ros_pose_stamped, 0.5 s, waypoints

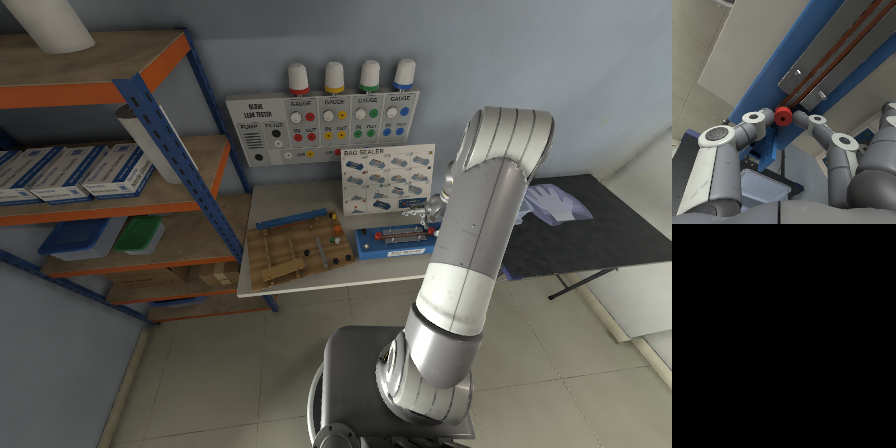R 578 -221 941, 0 0 -100, 72 70 0, 23, tips 0 -25 176, 30 124 157, 0 21 178, -30 121 160. Base. Camera 15 158 1683, 61 1 -79, 2 -100 0
pose: {position: {x: 0.5775, y: -0.2214, z: 0.9412}, orientation: {x: 0.390, y: 0.921, z: -0.002, w: 0.001}}
gripper: {position: 0.0230}
thumb: {thumb_x: 0.0000, thumb_y: -0.0250, thumb_z: 0.1759}
index: {index_x: 0.0303, index_y: 0.1239, index_z: 0.1574}
middle: {middle_x: 0.0000, middle_y: 0.0213, middle_z: 0.1779}
ring: {ring_x: -0.0303, ring_y: 0.1214, ring_z: 0.1599}
base: {forward: 0.0000, left: 0.0000, turn_left: 0.000}

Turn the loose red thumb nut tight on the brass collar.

pose: {position: {x: 0.5773, y: -0.2209, z: 0.9408}, orientation: {x: 0.704, y: 0.710, z: -0.002, w: 0.001}}
gripper: {position: 0.0038}
thumb: {thumb_x: 0.0000, thumb_y: -0.0125, thumb_z: 0.1709}
index: {index_x: 0.0303, index_y: 0.1149, index_z: 0.1658}
middle: {middle_x: 0.0000, middle_y: 0.0030, middle_z: 0.1704}
ring: {ring_x: -0.0303, ring_y: 0.1137, ring_z: 0.1657}
